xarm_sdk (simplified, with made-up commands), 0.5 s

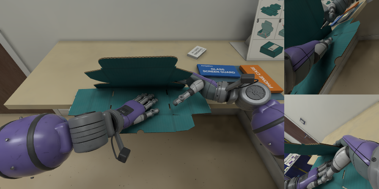R 521 -88 833, -22 96 -20, 98 21 -3, 96, tips 15 -12 123, 21 98 126, 4 108 125, -12 113 119. L 462 10 724, 22 -15 -96, -79 56 -26, 30, tips 56 -104 74, 27 -143 97, 5 -154 101, -18 -144 98. Base. Head 0 47. Camera 207 0 1143, 68 0 -73, 0 -100 0
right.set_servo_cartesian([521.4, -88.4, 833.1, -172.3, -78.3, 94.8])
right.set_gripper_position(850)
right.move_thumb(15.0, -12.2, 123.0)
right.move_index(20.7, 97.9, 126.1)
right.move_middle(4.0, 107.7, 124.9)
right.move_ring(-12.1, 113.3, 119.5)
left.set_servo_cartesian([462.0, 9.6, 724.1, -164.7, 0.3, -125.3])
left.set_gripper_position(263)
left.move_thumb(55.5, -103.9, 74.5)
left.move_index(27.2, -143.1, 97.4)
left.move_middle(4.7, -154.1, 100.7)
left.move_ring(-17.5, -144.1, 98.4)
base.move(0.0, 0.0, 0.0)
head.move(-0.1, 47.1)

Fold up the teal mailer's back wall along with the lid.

right.set_servo_cartesian([505.2, -89.2, 814.5, -194.4, -77.0, 117.9])
right.move_thumb(14.9, -12.0, 123.1)
right.move_index(20.7, 104.6, 124.8)
right.move_middle(4.0, 105.3, 125.4)
right.move_ring(-12.1, 99.8, 123.1)
left.set_servo_cartesian([458.4, 12.7, 707.9, -170.0, -0.1, -125.0])
left.set_gripper_position(125)
left.move_thumb(55.6, -104.4, 74.6)
left.move_index(25.4, -137.4, 103.0)
left.move_middle(4.7, -138.1, 116.2)
left.move_ring(-15.2, -138.3, 103.7)
base.move(0.0, -0.1, 0.0)
